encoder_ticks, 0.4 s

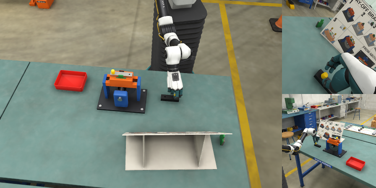R joints 49 -3 69 -3 -78 1, 677 -204 917, 0 0 -100, 100 0 0, 25, tips 16 27 124, 25 67 125, 5 66 125, -10 42 57, -22 41 51. Torso joints 329. Base. Camera 1426 -527 1946, -60 11 -79, 17 99 0
2605,2011,2831,2010,1163,2061,25,16,27,124,25,67,125,5,66,125,-10,42,57,-22,41,51,329,0,0,2048

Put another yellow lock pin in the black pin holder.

2643,2081,2895,2069,1061,2055,33,16,22,124,24,71,125,6,71,125,-10,40,64,-21,39,56,329,0,0,2048
